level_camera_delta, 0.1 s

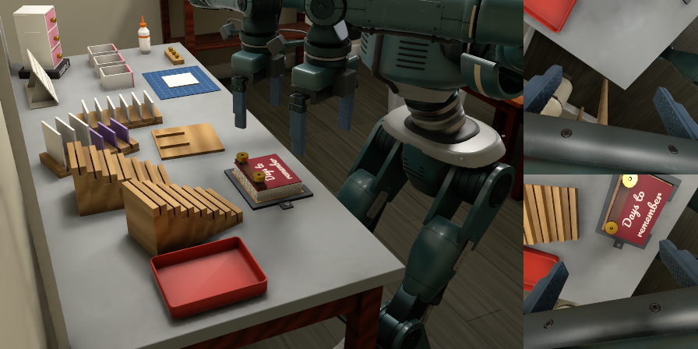R -4 465 1035, -1 100 1, 54 0 84, 110. L 98 424 851, 0 100 -1, 67 1 74, 110. Base. Camera 1464, 0 51 86, 100 0 0

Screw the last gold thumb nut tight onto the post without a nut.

done
